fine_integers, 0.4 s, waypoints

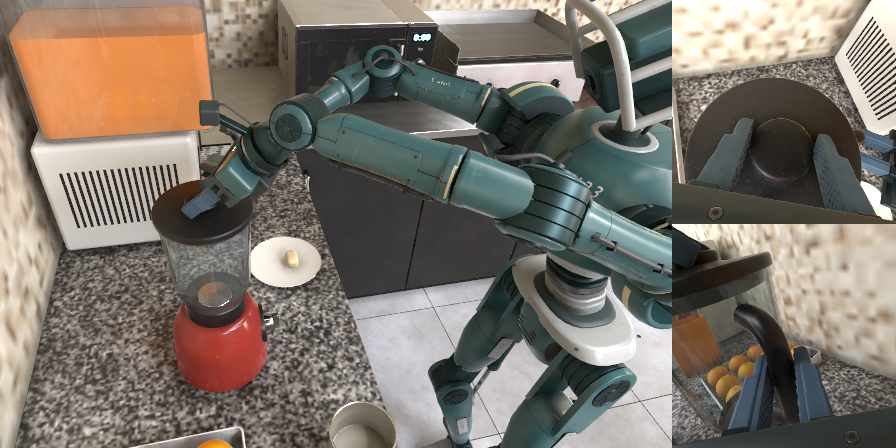R 702 -143 288, 62 78 -8, 79 -62 -1, 18. L 699 -40 384, 64 -32 -70, -44 -90 1, 51. Camera 680 582 832, -23 -74 -63, -97 25 6
70205,-14256,28800,-17589,-8406,-16149,1758,69931,-4008,38449,26693,-6170,11172,5075

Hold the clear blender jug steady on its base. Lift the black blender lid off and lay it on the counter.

70169,-14310,28837,-17585,-8394,-16146,63,69907,-4078,38596,27498,-4256,11622,4080
